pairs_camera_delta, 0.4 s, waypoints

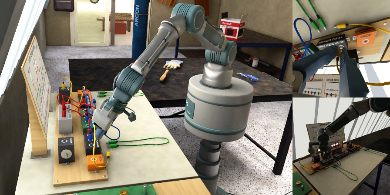R -176 136 1090, -49 76 42, -32 28 -90, 11. Base. Camera 655, 7 -92 -38

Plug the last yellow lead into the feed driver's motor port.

position x=-18 y=+7 z=-3 rotation rx=-1.1 ry=+1.4 rz=+0.4 grip=-11 | base forward=+0 left=+0 turn_left=+0.0
